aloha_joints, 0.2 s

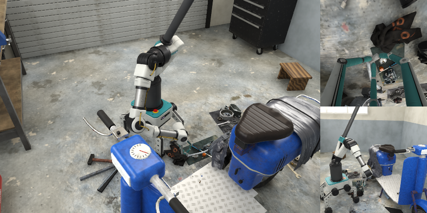R joints 44 40 -70 94 -146 49 125, 407 -64 163, 10 25 -96, -38 90 20, 22, tips 0 -13 199, 23 12 204, -11 6 199. Torso joints 43. Base. Camera 1129 -1244 1680, -50 61 -62, 77 64 0
[0.772, 0.694, -1.221, 1.642, -2.551, 0.856, 2.177, 0.13, 0.000, -0.013, 0.199, 0.023, 0.012, 0.204, -0.011, 0.006, 0.199, 0.043, 0.000, 0.000, 0.000]

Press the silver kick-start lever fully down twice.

[0.776, 0.701, -1.218, 1.661, -2.549, 0.876, 2.181, 0.09, 0.000, -0.013, 0.199, 0.013, 0.008, 0.200, -0.012, 0.006, 0.199, 0.043, 0.000, 0.000, 0.000]
